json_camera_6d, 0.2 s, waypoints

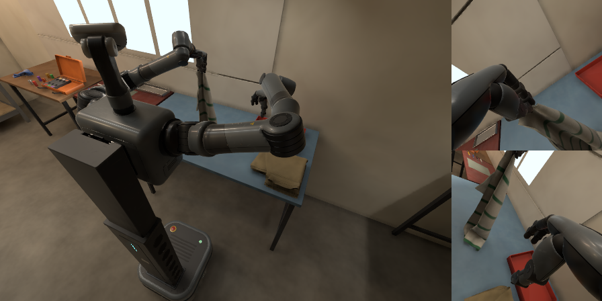R 160 -205 984, -7 59 81, -32 -78 54, 72, tips 17 3 123, 28 91 124, 6 91 124, -17 91 121. L -121 -425 1074, 7 60 80, -42 74 -52, 0, tips 13 -39 123, 23 -47 124, 6 -50 126, -13 -48 121. Base. Camera 965, 1 -71 -70
{"right": {"position": [0.160, -0.205, 0.984], "rotation": [-0.943, 0.223, -0.247, -0.325, -0.779, 0.536], "gripper": 0.072, "thumb": [0.017, 0.003, 0.123], "index": [0.028, 0.091, 0.124], "middle": [0.006, 0.091, 0.124], "ring": [-0.017, 0.091, 0.121]}, "left": {"position": [-0.121, -0.425, 1.074], "rotation": [0.904, 0.301, -0.305, -0.423, 0.744, -0.517], "gripper": 0.000, "thumb": [0.013, -0.039, 0.123], "index": [0.023, -0.047, 0.124], "middle": [0.006, -0.050, 0.126], "ring": [-0.013, -0.048, 0.121]}, "base": [0.000, 0.000, 0.000]}

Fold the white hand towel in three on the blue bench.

{"right": {"position": [0.160, -0.205, 0.984], "rotation": [-0.943, 0.223, -0.247, -0.325, -0.779, 0.536], "gripper": 0.072, "thumb": [0.017, 0.002, 0.123], "index": [0.028, 0.091, 0.124], "middle": [0.006, 0.092, 0.124], "ring": [-0.017, 0.091, 0.121]}, "left": {"position": [-0.121, -0.425, 1.074], "rotation": [0.903, 0.302, -0.305, -0.423, 0.744, -0.517], "gripper": 0.000, "thumb": [0.021, -0.068, 0.110], "index": [0.022, -0.031, 0.116], "middle": [0.006, -0.039, 0.120], "ring": [-0.012, -0.048, 0.121]}, "base": [0.000, 0.000, 0.000]}
